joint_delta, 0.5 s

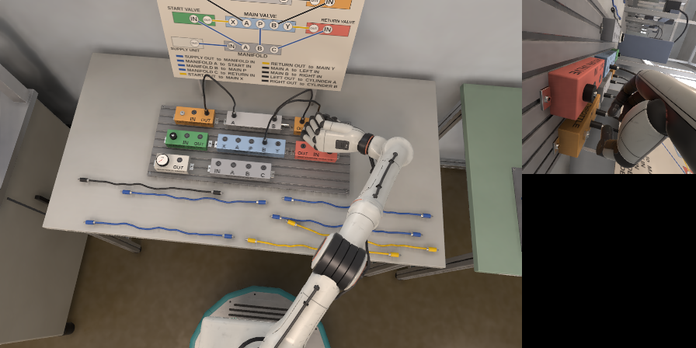R joints 28 56 61 -77 -98 25, 828 -117 81, 81 35 -47, -36 93 8, 8, tips 24 46 154, 25 88 157, 9 62 105, -14 57 94, -30 55 85. Torso joints 469. Base. Camera 233 10 1230, 32 3 -95, 9 -100 0

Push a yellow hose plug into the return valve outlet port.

R470309761467648607499t500500500i500500500m500500501r500500500l501500500 B500500500
